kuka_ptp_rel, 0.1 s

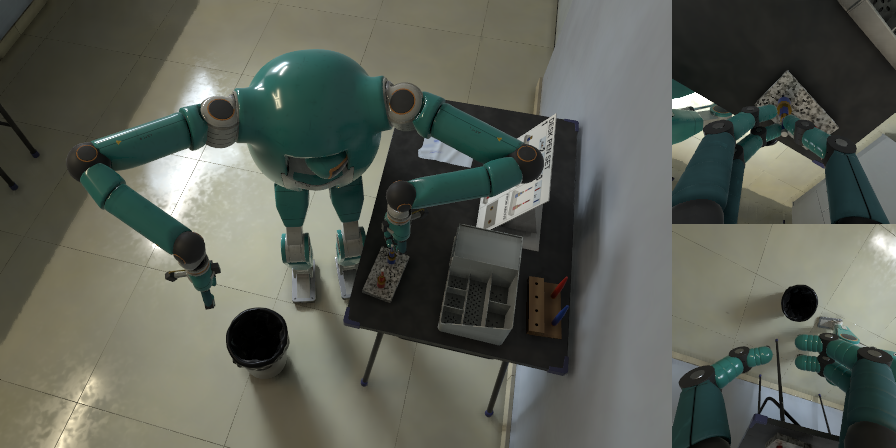R joints 109 92 -92 123 94 -72 -134, 425 -303 846, 0 0 -100, -99 -13 0, 21, tips 0 -20 129, 12 19 130, -12 18 130. L joints 90 76 -66 142 -94 86 101, 334 189 839, 0 0 -100, 97 24 0, 3, tips 0 8 144, 12 -16 146, -12 -8 146. Torso joints 399. Base. Camera 1070 -5 2178, -52 3 -85, 9 100 -2

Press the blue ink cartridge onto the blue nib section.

L: PTP_REL {A1 0.35, A2 0.18, A3 0.33, A4 0.13, A5 0.63, A6 0.20, A7 0.02}
L: GRIP(0.0)
